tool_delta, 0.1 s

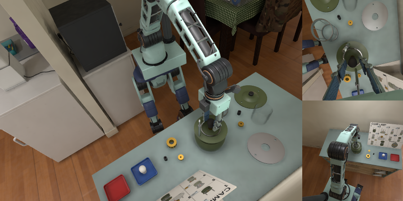R 113 691 402, -1 100 -1, 51 -1 -86, 46. Base. Camera 1706, -16 77 62, 98 20 0

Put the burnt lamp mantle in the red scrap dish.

R500500500500500500480 B500500500
